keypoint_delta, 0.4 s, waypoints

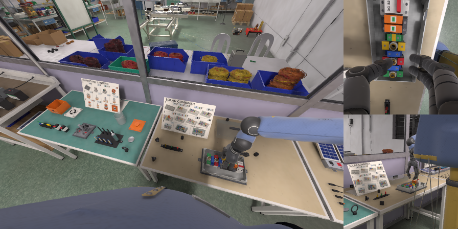R 342 778 252, 0 100 -1, -24 -1 -97, 36, tips 0 -29 177, 15 29 178, -15 30 178. Base. Camera 906, 0 77 64, 100 1 0

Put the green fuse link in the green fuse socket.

R355513562498500495501500504t500500500i500499500m500499500
